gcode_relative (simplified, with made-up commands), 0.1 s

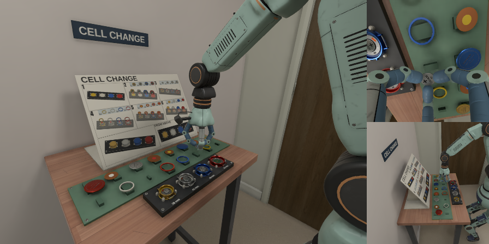R 375 -37 904, 1 0 -100, 72 -70 1, 18, tips 0 -18 133, 16 9 133, -14 8 133. Base. Camera 27 396 1179, 67 -67 -31, -70 -71 3

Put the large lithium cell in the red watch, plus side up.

G91 G1 X-3.2 Y-0.4 Z0.9 A0.0 B0.0 C8.0 S3.7
